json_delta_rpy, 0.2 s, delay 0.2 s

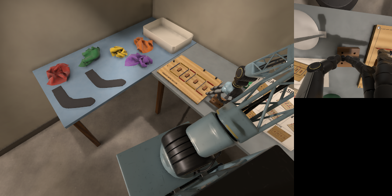R 270 -541 77, 3 1 -100, 95 32 3, 9, tips 0 -17 175, 30 108 170, 0 15 177, -30 106 171. Base. Head -25 56. Camera 4 174 921, 50 -24 -83, -42 -91 0

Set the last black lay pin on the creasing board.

{"arm": {"position": {"x": 3.6, "y": 1.3, "z": 6.2}, "grip": 0.00, "ring": {"ring_x": 0.0, "ring_y": -1.8, "ring_z": 0.7}}}
